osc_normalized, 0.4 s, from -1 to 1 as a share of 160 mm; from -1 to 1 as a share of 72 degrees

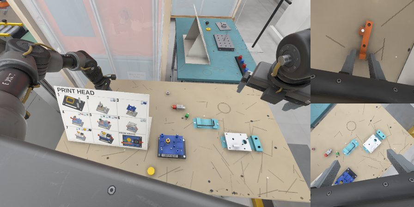R 431 -219 1260, 35 -23 -91, -38 -92 8, 110. L 578 423 880, 5 -24 -97, -98 -20 0, 30. Base. Head 14 55. Camera 120 18 1575, 55 14 -82, 25 -97 0

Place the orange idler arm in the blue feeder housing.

[0.000, 0.000, 0.000, 0.000, 0.000, 0.000, -0.99, 0.003, -0.001, -0.006, -0.001, 0.001, -0.007, 1.00, 0.000, 0.000, 0.000, 0.000, 0.000]
